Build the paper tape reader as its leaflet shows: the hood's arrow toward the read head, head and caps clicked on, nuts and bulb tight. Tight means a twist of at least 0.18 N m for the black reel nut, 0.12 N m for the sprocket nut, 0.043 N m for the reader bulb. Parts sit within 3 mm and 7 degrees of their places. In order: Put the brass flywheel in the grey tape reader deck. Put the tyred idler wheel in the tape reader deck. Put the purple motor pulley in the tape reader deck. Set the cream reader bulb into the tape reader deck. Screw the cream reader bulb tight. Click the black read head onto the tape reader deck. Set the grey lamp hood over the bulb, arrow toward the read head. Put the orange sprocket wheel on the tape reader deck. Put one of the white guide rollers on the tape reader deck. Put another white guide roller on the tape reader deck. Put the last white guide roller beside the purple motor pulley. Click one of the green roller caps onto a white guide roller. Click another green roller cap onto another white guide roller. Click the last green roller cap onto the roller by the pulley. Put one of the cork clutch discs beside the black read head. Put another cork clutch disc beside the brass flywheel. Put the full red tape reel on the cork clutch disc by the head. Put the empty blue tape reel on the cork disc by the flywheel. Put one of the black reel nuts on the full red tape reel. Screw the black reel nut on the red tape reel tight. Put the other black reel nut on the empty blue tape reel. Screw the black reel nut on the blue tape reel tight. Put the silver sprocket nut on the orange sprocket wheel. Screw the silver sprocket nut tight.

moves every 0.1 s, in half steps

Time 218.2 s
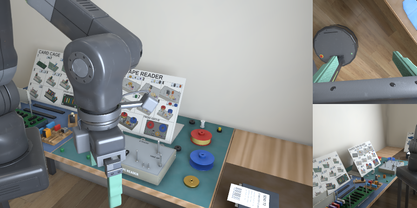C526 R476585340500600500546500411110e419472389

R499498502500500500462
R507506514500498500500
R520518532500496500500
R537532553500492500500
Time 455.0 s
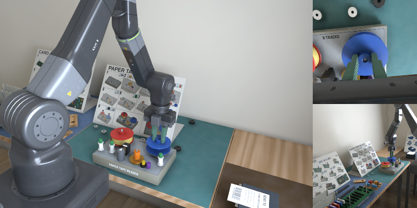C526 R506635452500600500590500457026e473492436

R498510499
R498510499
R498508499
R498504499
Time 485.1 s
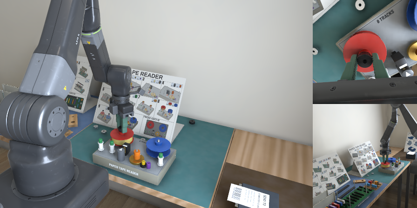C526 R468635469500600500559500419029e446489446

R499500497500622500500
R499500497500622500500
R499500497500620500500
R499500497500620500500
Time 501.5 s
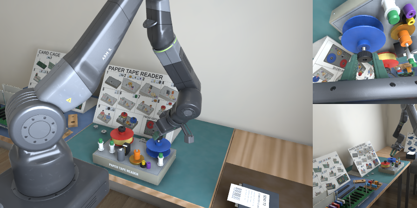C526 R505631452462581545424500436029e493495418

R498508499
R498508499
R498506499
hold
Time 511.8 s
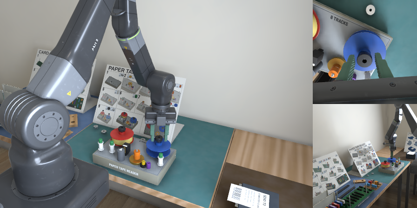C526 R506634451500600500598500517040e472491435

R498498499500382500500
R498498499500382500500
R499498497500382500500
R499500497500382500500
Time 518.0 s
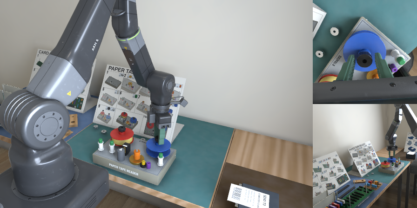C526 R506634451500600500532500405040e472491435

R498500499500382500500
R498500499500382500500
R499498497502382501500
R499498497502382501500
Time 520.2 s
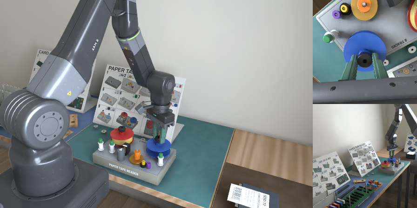C526 R506635451500600500438500579029e472491435

R499498497500546500500
R499498497500592500500
R499498497500610500500
R499498497500612500500
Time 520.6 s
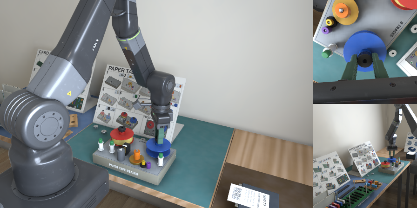C526 R506635451500600500487500599029e472491435

R498498499498612499500
R498498499500612500500
R498498499500612500500
R498498499500612500500
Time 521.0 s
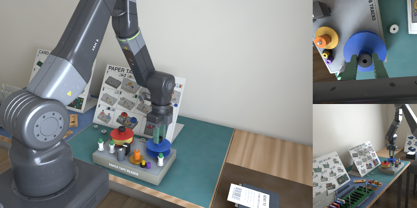C526 R506635451500600500556500583029e472491435

R498498499500612500500
R498498499500612500500
R498498499500612500500
R498498499500612500500
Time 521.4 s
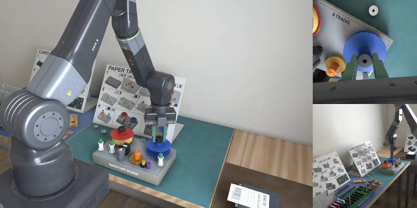C526 R506635451500600500600500504029e472491435

R498498499500610500500
R500498500500610500500
R500498500500612500500
R500498500500612500500
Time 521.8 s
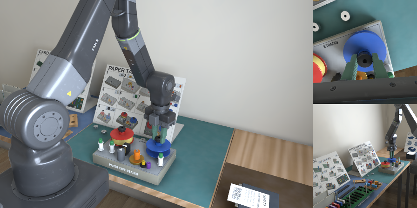C526 R506635451500600500578500437029e472491435

R500498500500612500500
R500498500500612500500
R501498498500612500500
R501498498500612500500
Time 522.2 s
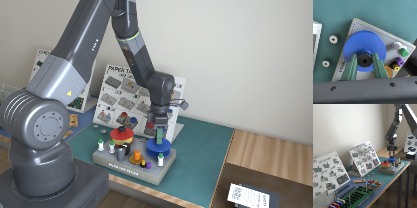C526 R506635451500600500496500400029e472491435

R501498498500612500500
R501498498500612500500
R501498498500612500500
R501498498500612500500
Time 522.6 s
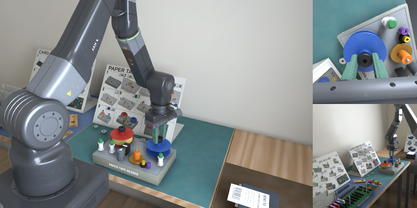C526 R506635451500600500423500436029e472491435

R499498497500612500500
R499498497500612500500
R499498497500610500500
R499498497500604500511
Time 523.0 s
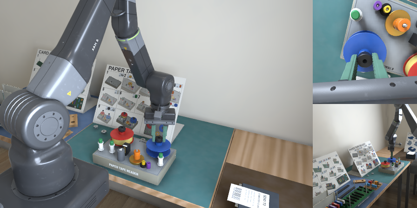C526 R506635451501600500401501513029e472491435

R499498497500566500500
R499498497499524502500
hold
R499498497500500500500
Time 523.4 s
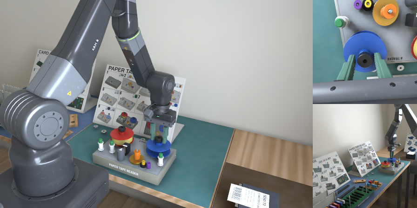C526 R506635451500600499409500541038e472491435

hold
R498500499500492500500
R498500499500452500500
R498498499500408500500
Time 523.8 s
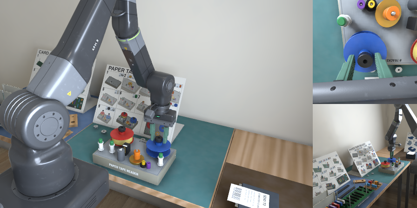C526 R506635451500600499406500535040e472491435

R498498499502386501500
R498498499502382501500
R501498498500382500500
R499498497500382500500
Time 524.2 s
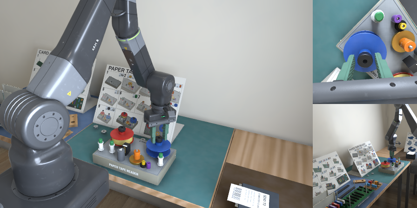C526 R506635451500600500416500445040e472491435

R498500499500382500500
R498500499500382500500
R498498499500382500500
R499498497500382500500
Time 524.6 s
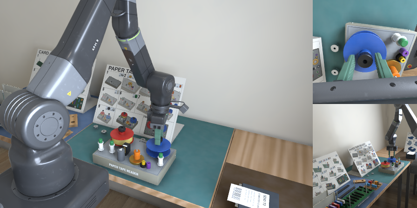C526 R506635451500600500488500401040e472491435

R499498497500382500500
R498498499500382500500
R498498499500382500500
R498500499500382500500
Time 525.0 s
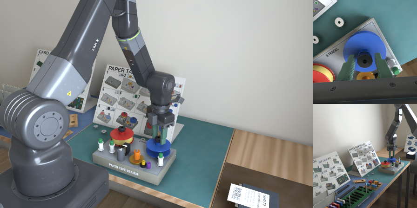C526 R506635451500600500560500420040e472491435

R499500497500382500500
R499498497500382500500
R498498499500382500500
R498498499500382500500
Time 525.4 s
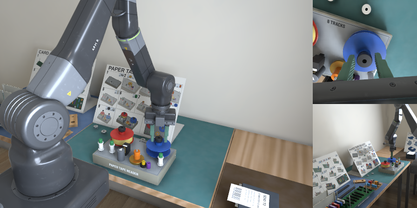C526 R506635451500600500600500506040e472491435

R498498499500382500500
R499498497500382500500
R499500497500382500500
R498500499500382500500
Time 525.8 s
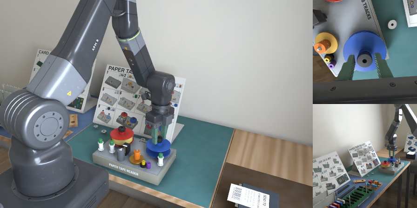C526 R506635451500600500559500581040e472491435

R498498499500382500500
R498498499502382501500
R499498497502382501500
R499498497500388500461
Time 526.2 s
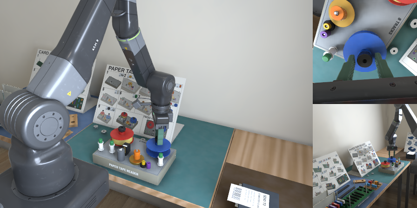C526 R506635451500600500487500599040e473491435

R498498499500418500500
R498500499500454500500
R499500497500480500500
hold
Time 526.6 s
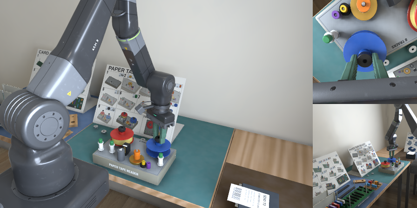C526 R506635451500600500439500579029e472491435

hold
hold
hold
R499498497500546500500
R499498497500592500500
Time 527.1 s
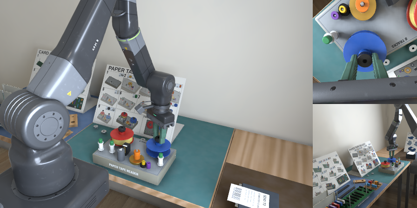C526 R506635451500600500448500586029e472491435

R499498497500612500500
R499498497500612500500
R498498499498612499500
R498498499498612499500
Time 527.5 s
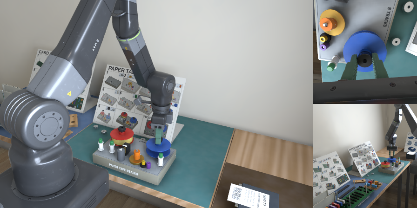C526 R506635451499600500518500598029e473491435

R498498499498612499500
R498498499500610500500
R498498499500610500500
R498498499500612500500
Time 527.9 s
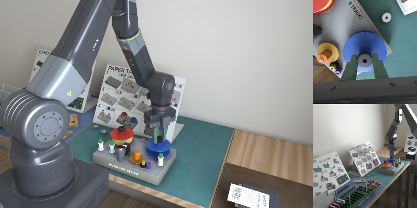C526 R506635451500600500589500545029e473491435

R498498499500612500500
R498498499500612500500
R500498500500612500500
R500498500500612500500
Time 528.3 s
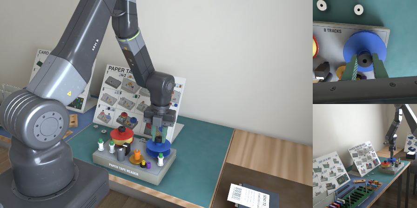C526 R506635451500600500593500464029e472491435

R500498500500612500500
R500498500500612500500
R500498500500612500500
R500498500500612500500
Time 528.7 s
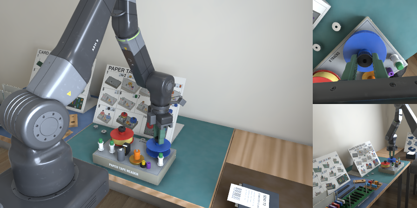C526 R505635451500600500536500407029e472491435

R501498498500612500500
R501498498500610500500
R501500498500610500500
R501500498499612502500
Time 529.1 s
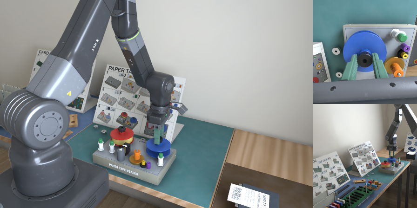C526 R505635451500600501457501410029e472491435

R501500498499612502500
R501500498500612500500
R501500498498612499500
R499500497499612502500
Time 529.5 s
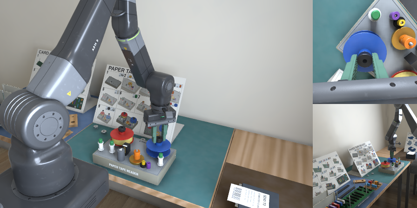C526 R506635452500600500404500471029e472491435

R499500497500612500500
R499500497500604500511
R499500497500566500500
R499498497500524500500
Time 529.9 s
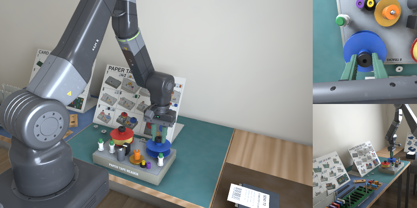C526 R506635452500600500407500536029e472491435

hold
hold
hold
R498500499500492500500
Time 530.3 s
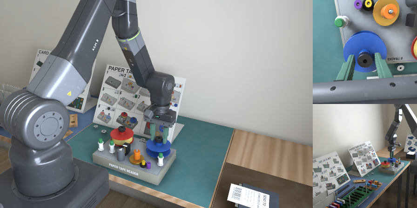C526 R506635451500600500409500540040e472491435

R498500499500452500500
R499498497500408500500
R499498497500386500500
R499498497500380500500
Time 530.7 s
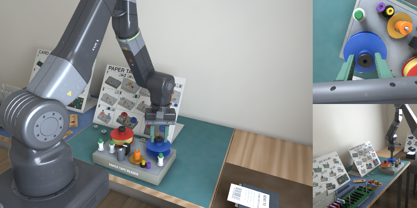C526 R506635451500600500400500496040e473491435

R498500499500380500500
R498498499500382500500
R498498499500382500500
R498498499500380500500
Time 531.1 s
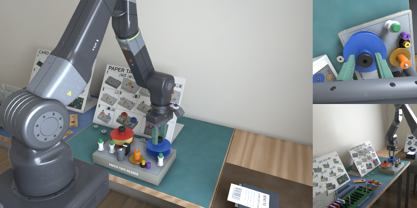C526 R506635451500600500439500420040e472491435

R498500499500380500500
R498500499500382500500
R499498497500382500500
R499498497500382500500
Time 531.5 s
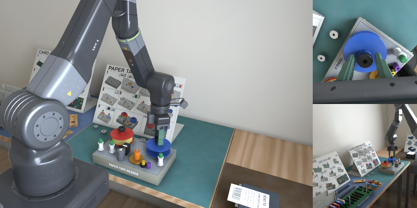C526 R506635451500600500534500406040e473491435

R499498497500382500500
R498498499500380500500
R498498499500380500500
R498500499500382500500
